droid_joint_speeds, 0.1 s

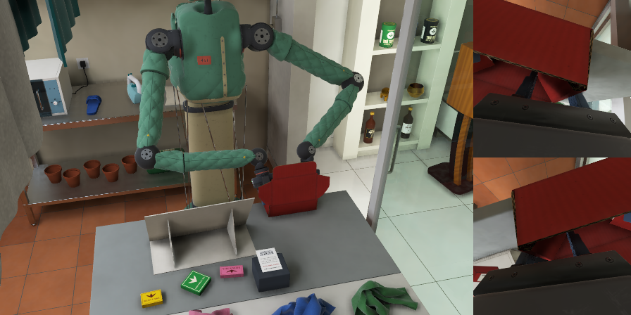R joints 44 17 -87 103 6 -79 89, 647 164 822, 63 13 -77, -5 99 13, 55. L joints 23 64 -61 116 16 -46 70, 648 342 823, 63 -13 -77, 5 99 -13, 55. Torso joints 845. Base. Camera 2221 -292 2138, -82 16 -55, 20 98 -2

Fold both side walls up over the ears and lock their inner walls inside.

[0.00, 0.00, 0.00, 0.00, 0.00, 0.00, 0.00, 0.50, 0.00, 0.00, 0.00, 0.00, 0.00, 0.00, 0.00, 0.50, 0.000, 0.000, 0.000, 0.00]
